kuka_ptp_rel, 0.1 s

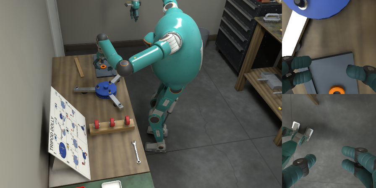R joints 70 96 -41 131 -69 96 -62, 307 -310 210, 0 0 -100, 47 -88 0, 40, tips 0 -29 145, 12 28 146, -12 28 146. L joints 66 62 -50 109 -96 97 63, 431 230 81, -2 -1 -100, 100 8 -2, 47, tips 0 33 130, 12 -32 131, -12 -31 131. Torso joints 484. Base. Camera 46 1694 1187, 6 -75 -66, -99 -13 5

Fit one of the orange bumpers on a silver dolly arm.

R: GRIP(39.3)
L: PTP_REL {A1 1.98, A2 -3.77, A3 -1.10, A4 -2.85, A5 -0.83, A6 0.52, A7 1.05}
L: GRIP(47.2)
